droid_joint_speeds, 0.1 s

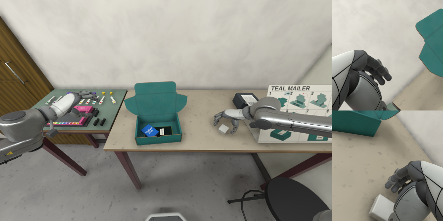R joints 43 87 -65 123 73 -32 11, 548 -347 892, -3 2 -100, 75 66 0, 77, tips 11 4 134, 25 97 135, 6 97 135, -11 99 132. L joints 3 83 -23 120 -17 -5 92, 582 329 1043, 56 -32 -77, -66 38 -64, 59, tips 12 -13 134, 25 -89 135, 7 -89 135, -11 -89 132. Torso joints 722. Base. Camera 137 -4 1426, 73 -3 -69, -5 -100 0

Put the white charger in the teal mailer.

[-0.03, -0.03, -0.01, -0.02, -0.06, 0.02, 0.02, 0.44, 0.005, 0.033, 0.000, -0.001, -0.035, 0.000, 0.000, -0.038, 0.000, 0.000, -0.031, 0.000, 0.00, 0.00, 0.00, 0.00, 0.00, 0.00, 0.00, 0.42, 0.000, 0.000, 0.000, 0.000, 0.000, 0.000, 0.000, 0.000, 0.000, 0.000, 0.000, 0.000, 0.000, 0.000, 0.000, 0.00]
